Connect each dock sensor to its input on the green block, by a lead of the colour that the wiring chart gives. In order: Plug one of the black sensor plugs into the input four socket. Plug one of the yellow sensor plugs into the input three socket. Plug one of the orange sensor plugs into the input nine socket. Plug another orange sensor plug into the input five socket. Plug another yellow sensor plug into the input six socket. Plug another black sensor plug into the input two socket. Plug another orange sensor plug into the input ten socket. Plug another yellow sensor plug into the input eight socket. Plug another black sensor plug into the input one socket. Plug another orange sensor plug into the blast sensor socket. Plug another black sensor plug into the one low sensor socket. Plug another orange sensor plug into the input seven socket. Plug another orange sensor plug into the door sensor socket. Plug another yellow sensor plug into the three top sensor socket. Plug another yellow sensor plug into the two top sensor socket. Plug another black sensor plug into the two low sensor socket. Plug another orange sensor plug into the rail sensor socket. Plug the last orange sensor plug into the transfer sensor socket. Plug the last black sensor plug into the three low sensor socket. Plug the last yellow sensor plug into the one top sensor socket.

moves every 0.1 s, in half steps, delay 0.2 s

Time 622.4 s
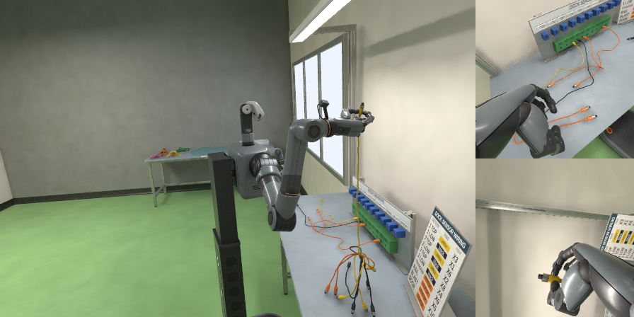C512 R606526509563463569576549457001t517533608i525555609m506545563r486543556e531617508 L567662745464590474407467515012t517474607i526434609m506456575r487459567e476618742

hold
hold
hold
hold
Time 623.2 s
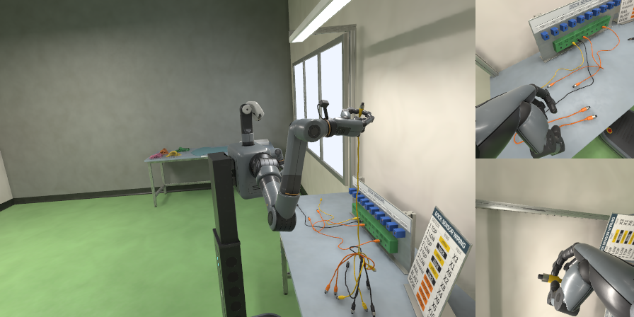C512 R606526509563463569576549457001t517533608i525555609m506545563r486543556e531617508 L567662745464590474407467515012t517474607i526434609m506456575r487459567e476618742

hold
hold
hold
hold
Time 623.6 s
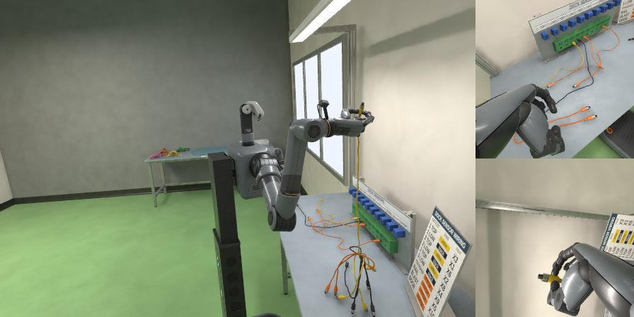C512 R606526509563463569576549457001t517533608i525555609m506545563r486543556e531617508 L567662745464590474407467515012t517474607i526434609m506456575r487459567e476618742

hold
hold
hold
hold
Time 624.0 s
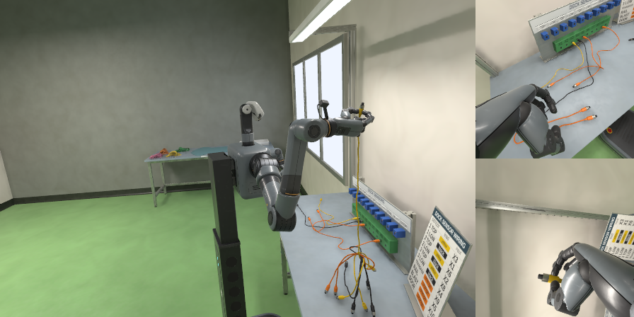C512 R606526509563463569576549457001t517533608i525555609m506545563r486543556e531617508 L567662745464590474407467515012t517474607i526434609m506456575r487459567e476618742

hold
hold
hold
hold
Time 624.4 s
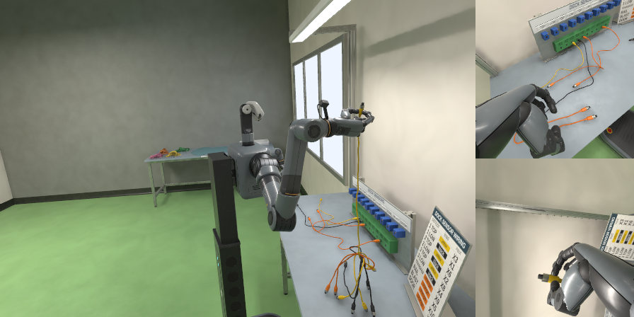C512 R606526509563463569576549457001t517533608i525555609m506545563r486543556e531617508 L567662745464590474407467515012t517474607i526434609m506456575r487459567e476618742

hold
hold
hold
hold
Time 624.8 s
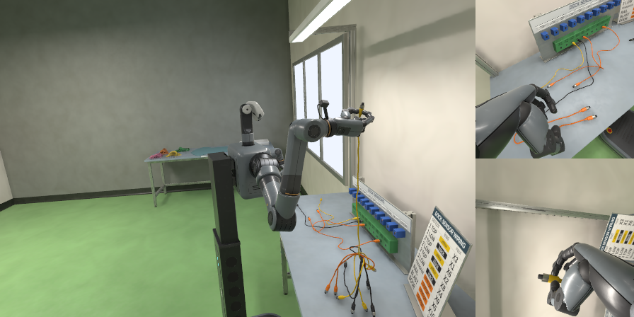C512 R606526509563463569576549457001t517533608i525555609m506545563r486543556e531617508 L567662745464590474407467515012t517474607i526434609m506456575r487459567e476618742

hold
hold
hold
hold
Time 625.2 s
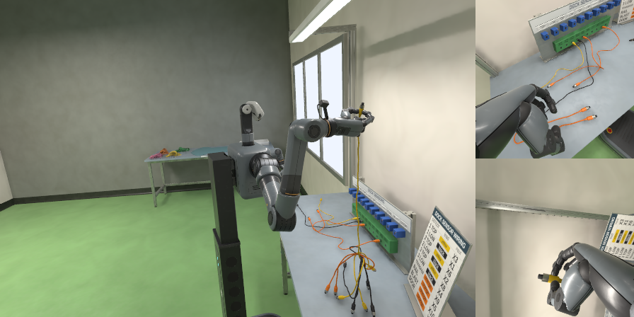C512 R606526509563463569576549457001t517533608i525555609m506545563r486543556e531617508 L567662745464590474407467515012t517474607i526434609m506456575r487459567e476618742

hold
hold
hold
hold
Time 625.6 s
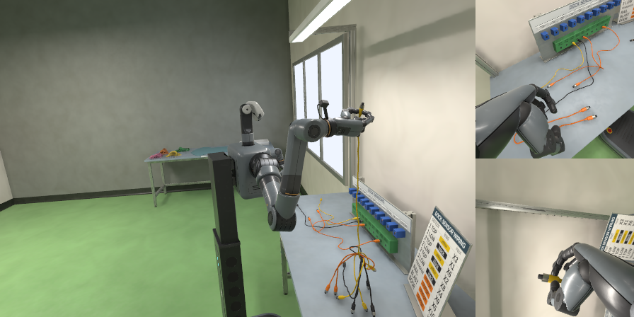C512 R606526509563463569576549457001t517533608i525555609m506545563r486543556e531617508 L567662745464590474407467515012t517474607i526434609m506456575r487459567e476618742

hold
hold
hold
hold
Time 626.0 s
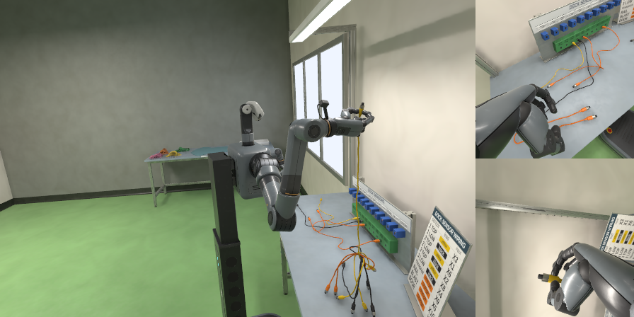C512 R606526509563463569576549457001t517533608i525555609m506545563r486543556e531617508 L567662745464590474407467515012t517474607i526434609m506456575r487459567e476618742

hold
hold
hold
hold
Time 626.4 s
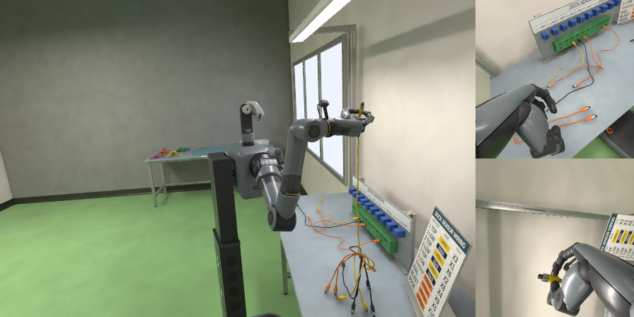C512 R606526509563463569576549457001t517533608i525555609m506545563r486543556e531617508 L567662745464590474407467515012t517474607i526434609m506456575r487459567e476618742

hold
R499468512499498498500
R500434527499498496500
R500410537497498493500
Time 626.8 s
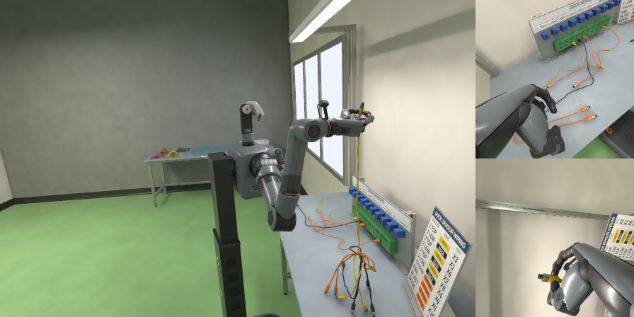C512 R606526509563463569576549457001t517533608i525555609m506545563r486543556e531617508 L567662745464590474407467515012t517474607i526434609m506456575r487459567e476618742

R498398543498498491500
R496390542498498491500e517416481
R497392540500500492500e513414487
R498406536502500492500e514422493
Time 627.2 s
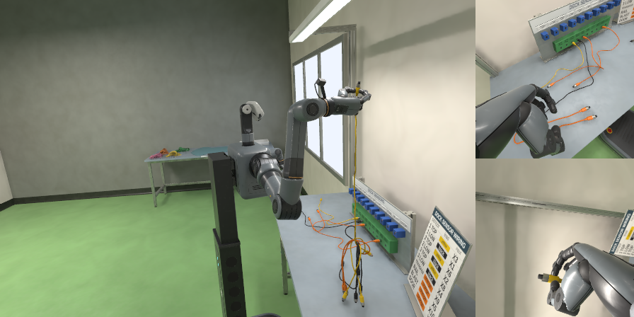C512 R606506517559461570579544458001t517533608i525555609m506545563r486543556e536604503 L567662745464590474407467515012t517474607i526434609m506456575r487459567e476618742

R497424530502500492500e511440498 Le500500500
R498456518
R499484506
hold
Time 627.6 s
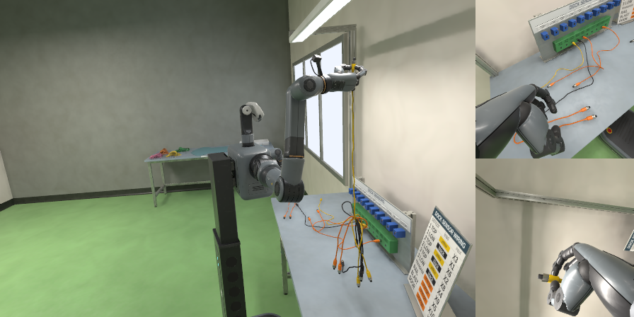C512 R605486524557458571581540458001t517533608i525555609m506545563r486543556e538587501 L567662746464590474407467515012t517474607i526434609m506456575r487459567e476619742

hold
hold
hold
hold
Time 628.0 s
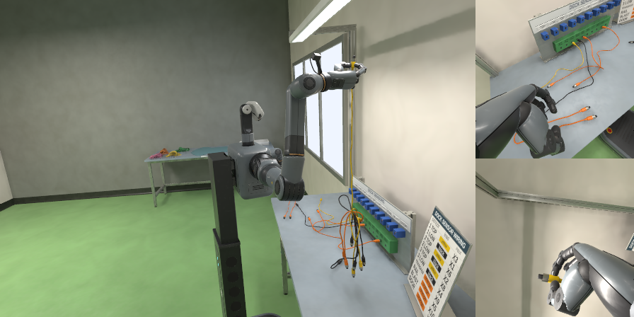C512 R605486524557458570581540458001t517533608i525555609m506545563r486543556e539586501 L567662745464590474407467515012t517474607i526434609m506456575r487459567e476618742

hold
R500500502
hold
hold
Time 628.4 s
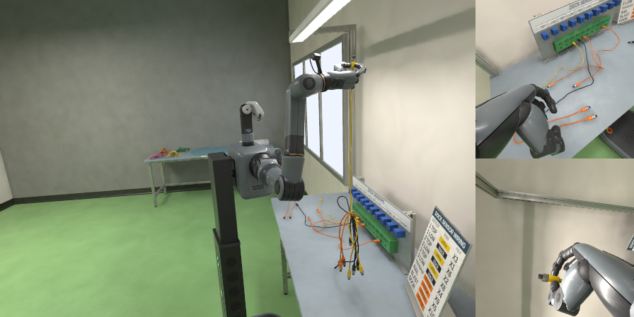C512 R605486524557458570581540458001t517533608i525555609m506545563r486543556e539586501 L567662746464590474407467515012t517474607i526434609m506456575r487459567e476618742

hold
hold
hold
hold
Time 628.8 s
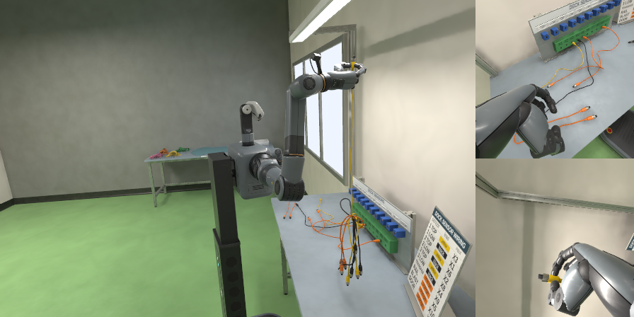C512 R605486524557458570581540458001t517533608i525555609m506545563r486543556e539586501 L567662745464590474407467515012t517474607i526434609m506456575r487459567e476618742

hold
hold
hold
hold
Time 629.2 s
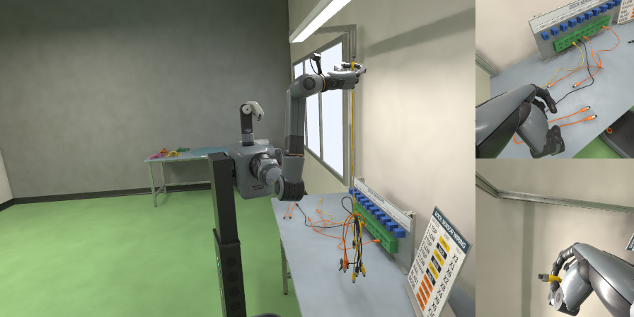C512 R605486524557458570581540458001t517533608i525555609m506545563r486543556e539586501 L567662745464590474407467515012t517474607i526434609m506456575r487459567e476618742

hold
hold
hold
hold
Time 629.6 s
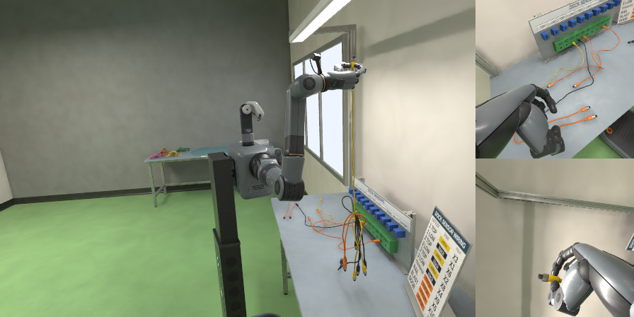C512 R605486524557458570581540458001t517533608i525555609m506545563r486543556e539586501 L567662746464590474407467515012t517474607i526434609m506456575r487459567e476618742

hold
hold
hold
hold
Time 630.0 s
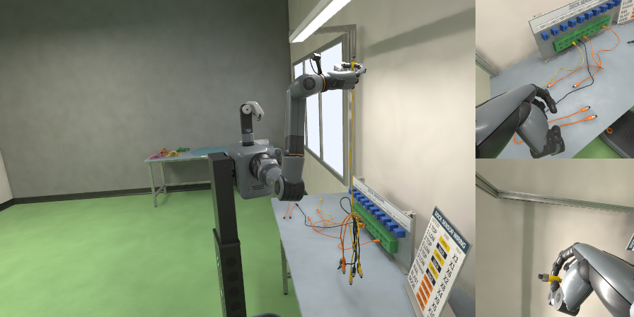C512 R605486524557458570581540458001t517533608i525555609m506545563r486543556e539586501 L567662745464590474407467515012t517474607i526434609m506456575r487459567e476618742

hold
hold
hold
hold
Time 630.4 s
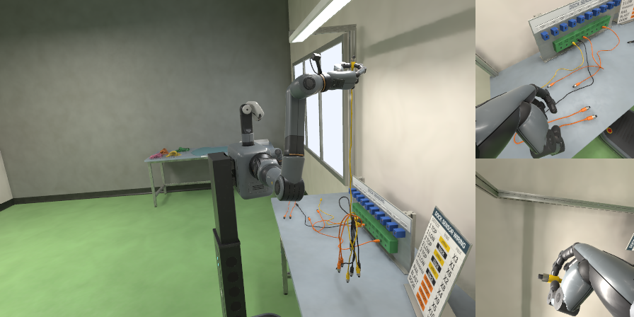C512 R605486524557458570581540458001t517533608i525555609m506545563r486543556e539586501 L567662745464590474407467515012t517474607i526434609m506456575r487459567e476618742

hold
hold
Ri499487491
hold
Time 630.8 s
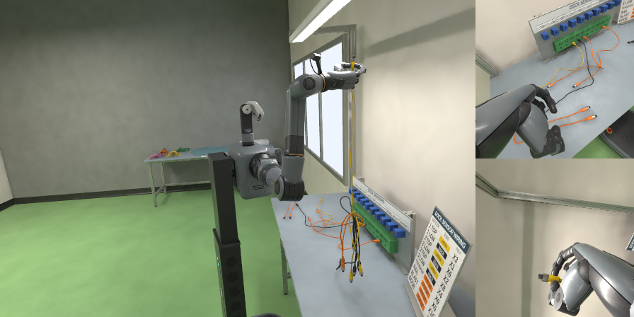C512 R605486524557458570581540458001t517533608i525555609m506545563r486543556e539586501 L567662745464590474407467515012t517474607i526434609m506456575r487459567e476618742

hold
hold
hold
hold
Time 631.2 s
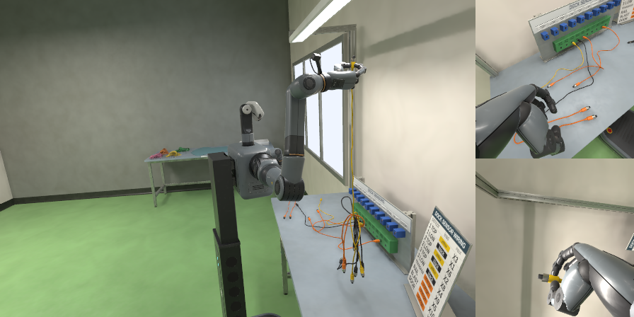C512 R605486524557458570581540458001t517533608i525555609m506545563r486543556e539586501 L567662745464590474407467515012t517474607i526434609m506456575r487459567e476618742

hold
hold
hold
hold
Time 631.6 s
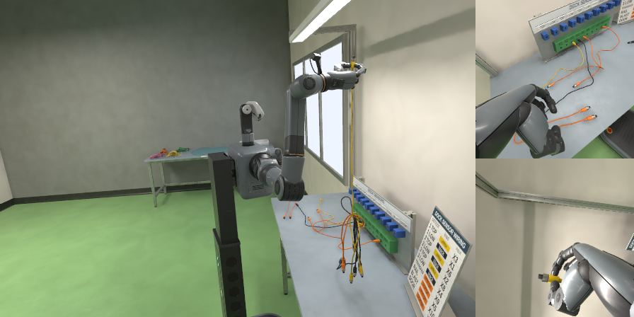C512 R605486524557458570581540458001t517533608i525555609m506545563r486543556e539586501 L567662745464590474407467515012t517474607i526434609m506456575r487459567e476618742

hold
hold
hold
hold
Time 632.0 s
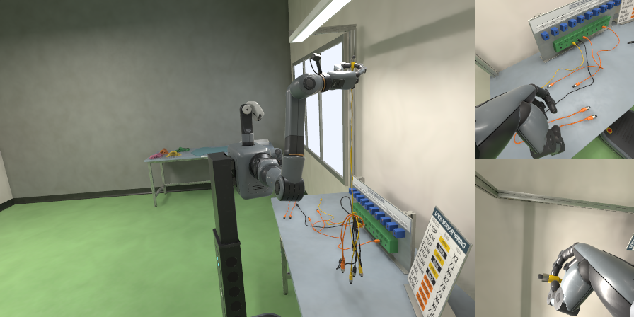C512 R605486524557458570581540458001t517533608i525555609m506545563r486543556e539586501 L567662745464590474407467515012t517474607i526434609m506456575r487459567e476618742

hold
hold
hold
hold
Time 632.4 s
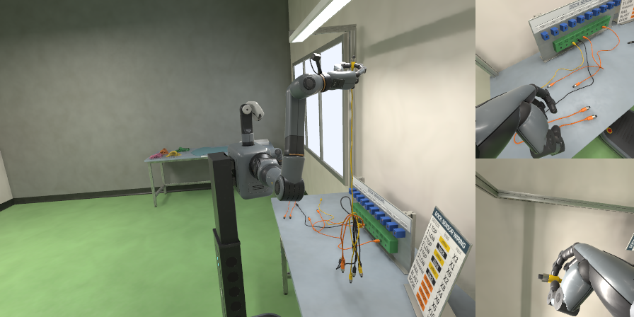C512 R605486524557458570581540458001t517533608i525555609m506545563r486543556e539586501 L567662745464590474407467515012t517474607i526434609m506456575r487459567e476618742

hold
hold
hold
hold
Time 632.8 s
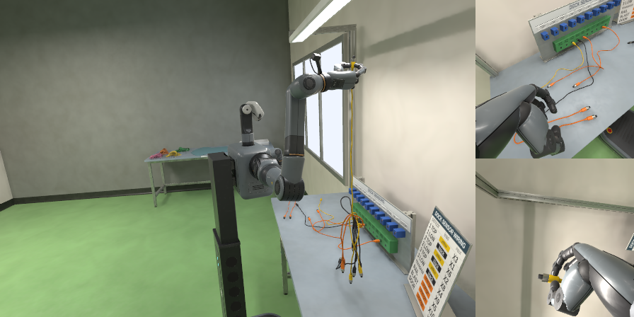C512 R605486524557458570581540458001t517533608i525555609m506545563r486543556e539586501 L567662745464590474407467515012t517474607i526434609m506456575r487459567e476618742

hold
hold
hold
hold
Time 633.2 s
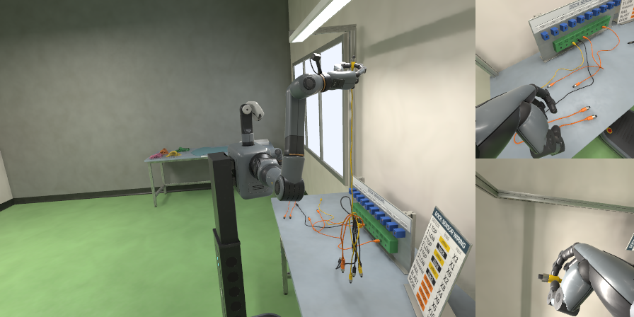C512 R605486524557458570581540458001t517533608i525555609m506545563r486543556e539586501 L567662745464590474407467515012t517474607i526434609m506456575r487459567e476618742

hold
hold
hold
hold
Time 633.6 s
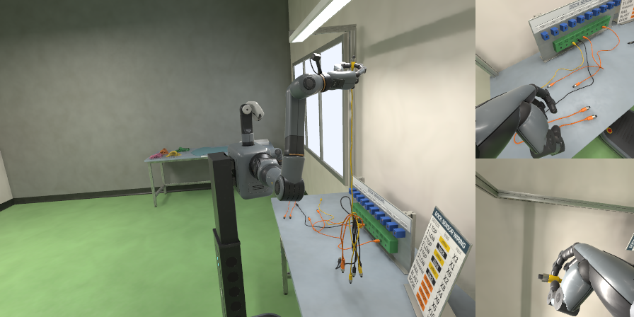C512 R605486524557458570581540458001t517533608i525555609m506545563r486543556e539586501 L567662745464590474407467515012t517474607i526434609m506456575r487459567e476618742

hold
hold
hold
hold
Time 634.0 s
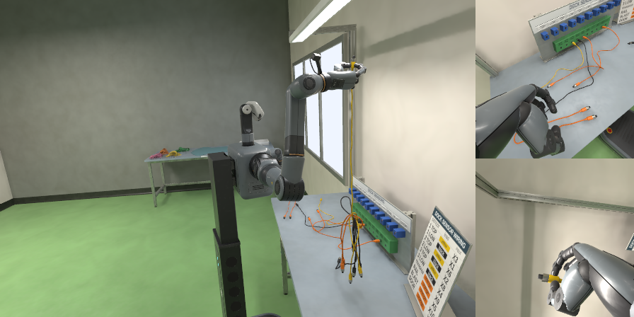C512 R605486524557458570581540458001t517533608i525555609m506545563r486543556e539586501 L567662745464590474407467515012t517474607i526434609m506456575r487459567e476618742

hold
hold
hold
hold
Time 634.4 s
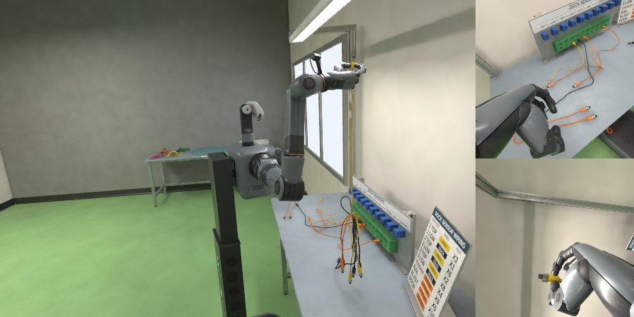C512 R605486524557458570581540458001t517533608i525555609m506545563r486543556e539586501 L567662745464590474407467515012t517474607i526434609m506456575r487459567e476618742

hold
hold
hold
hold
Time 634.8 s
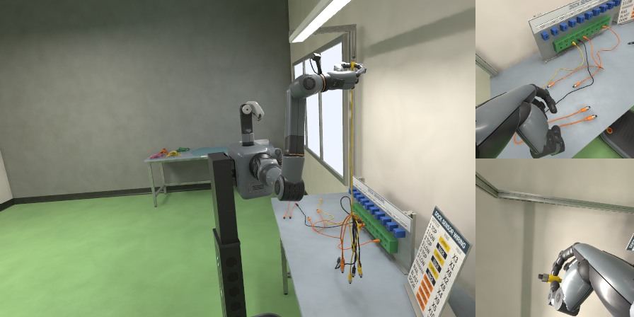C512 R605486524557458570581540458001t517533608i525555609m506545563r486543556e539586501 L567662745464590474407467515012t517474607i526434609m506456575r487459567e476618742

hold
hold
hold
hold
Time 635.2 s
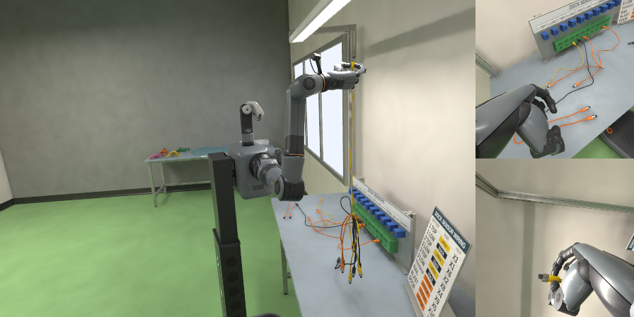C512 R605486524557458570581540458001t517533608i525555609m506545563r486543556e539586501 L567662745464590474407467515012t517474607i526434609m506456575r487459567e476618742

hold
hold
hold
hold
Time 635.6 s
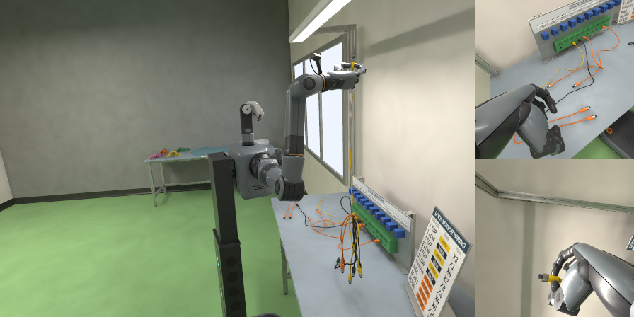C512 R605486524557458570581540458001t517533608i525555609m506545563r486543556e539586501 L567662745464590474407467515012t517474607i526434609m506456575r487459567e476618742

hold
hold
hold
hold
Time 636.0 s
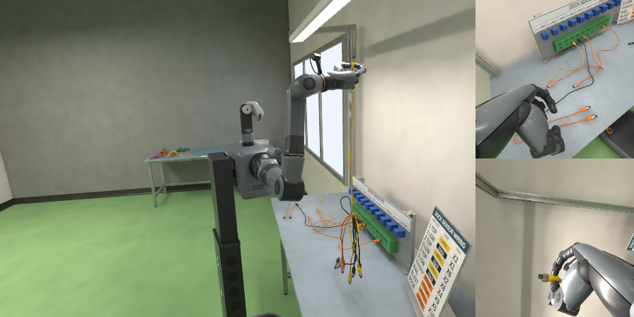C512 R605486524557458570581540458001t517533608i525555609m506545563r486543556e539586501 L567662745464590474407467515012t517474607i526434609m506456575r487459567e476618742

hold
hold
hold
hold
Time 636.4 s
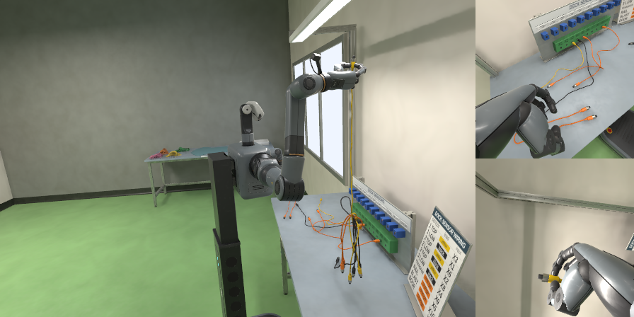C512 R605486524557458570581540458001t517533608i525555609m506545563r486543556e539586501 L567662745464590474407467515012t517474607i526434609m506456575r487459567e476618742

hold
hold
hold
hold
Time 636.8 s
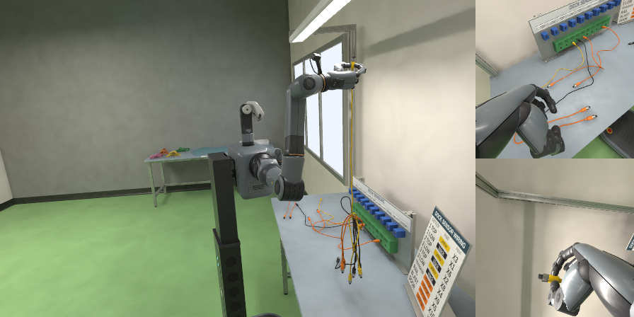C512 R605486524557458570581540458001t517533608i525555609m506545563r486543556e539586501 L567662745464590474407467515012t517474607i526434609m506456575r487459567e476618742

hold
hold
hold
hold
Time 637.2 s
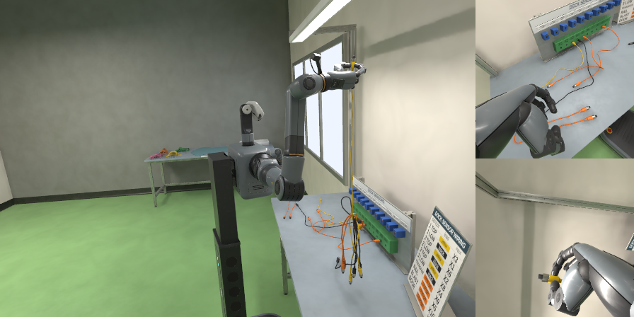C512 R605486524557458570581540458001t517533608i525555609m506545563r486543556e539586501 L567662745464590474407467515012t517474607i526434609m506456575r487459567e476618742

hold
hold
hold
hold
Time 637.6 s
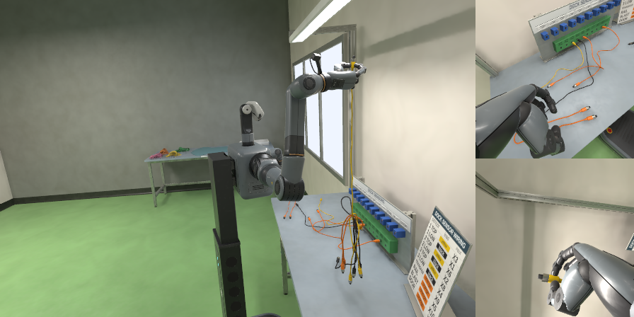C512 R605486524557458570581540458001t517533608i525555609m506545563r486543556e539586501 L567662745464590474407467515012t517474607i526434609m506456575r487459567e476618742

hold
hold
hold
hold
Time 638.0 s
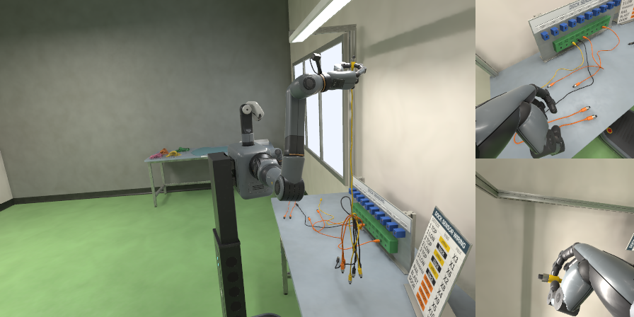C512 R605486524557458570581540458001t517533608i525555609m506545563r486543556e539586501 L567662745464590474407467515012t517474607i526434609m506456575r487459567e476618742

hold
hold
hold
hold
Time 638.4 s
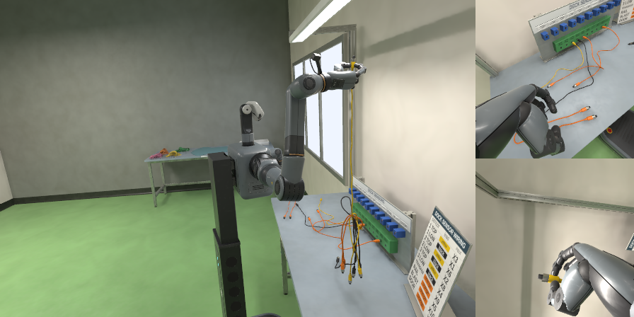C512 R605486524557458570581540458001t517533608i525555609m506545563r486543556e539586501 L567662745464590474407467515012t517474607i526434609m506456575r487459567e476618742

hold
hold
hold
hold
